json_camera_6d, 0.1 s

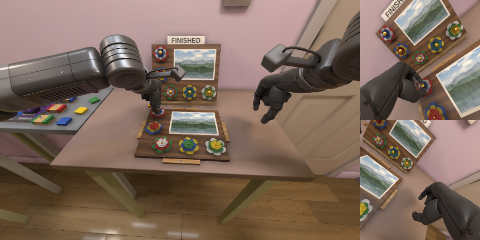R 222 -21 355, 2 73 69, 2 -69 73, 23, tips 15 21 125, 15 73 126, 7 44 74, -10 40 66, -22 39 59. L -79 -43 453, 2 70 71, -7 71 -70, 8, tips 15 -31 124, 15 -63 125, 7 -44 69, -9 -40 62, -22 -39 58. Base. Head 3 26. Camera 1169, -2 -73 -68
{"right": {"position": [0.222, -0.021, 0.355], "rotation": [-1.000, -0.004, 0.028, 0.023, -0.685, 0.728], "gripper": 0.023, "thumb": [0.015, 0.021, 0.125], "index": [0.015, 0.073, 0.126], "middle": [0.007, 0.044, 0.074], "ring": [-0.010, 0.040, 0.066], "little": [-0.022, 0.039, 0.059]}, "left": {"position": [-0.079, -0.043, 0.453], "rotation": [0.997, 0.039, -0.065, -0.074, 0.714, -0.696], "gripper": 0.008, "thumb": [0.015, -0.031, 0.124], "index": [0.015, -0.063, 0.125], "middle": [0.007, -0.044, 0.069], "ring": [-0.009, -0.040, 0.062], "little": [-0.022, -0.039, 0.058]}, "base": [0.000, 0.000, 0.000], "head": [0.051, 0.449]}

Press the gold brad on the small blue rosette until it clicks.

{"right": {"position": [0.222, -0.021, 0.355], "rotation": [-1.000, -0.004, 0.028, 0.023, -0.685, 0.728], "gripper": 0.023, "thumb": [0.015, 0.021, 0.125], "index": [0.015, 0.074, 0.126], "middle": [0.007, 0.044, 0.074], "ring": [-0.010, 0.040, 0.065], "little": [-0.022, 0.039, 0.059]}, "left": {"position": [-0.079, -0.047, 0.449], "rotation": [0.997, 0.039, -0.065, -0.074, 0.714, -0.696], "gripper": 0.008, "thumb": [0.015, -0.031, 0.124], "index": [0.015, -0.063, 0.125], "middle": [0.006, -0.044, 0.070], "ring": [-0.009, -0.040, 0.064], "little": [-0.021, -0.039, 0.060]}, "base": [0.000, 0.000, 0.000], "head": [0.053, 0.449]}
